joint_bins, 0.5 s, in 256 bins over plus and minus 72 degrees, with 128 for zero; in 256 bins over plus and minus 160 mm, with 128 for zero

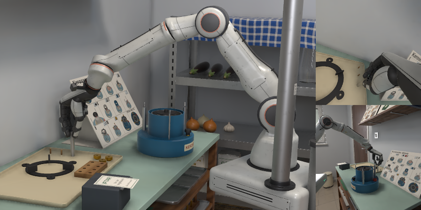R joints -30 32 88 -46 35 48, 716 327 97, 3 0 -100, 100 3 3, 3, tips 22 54 176, 34 78 178, 8 78 177, -14 58 84, -30 58 76. Torso joints 457. Base. Camera -789 1433 607, 68 -70 -21, -72 -70 2

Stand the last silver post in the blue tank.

130 121 130 141 129 110 0 128 128 128 128 128 128 128 128 128 128 129 126 127 129 126 128 128 128 128
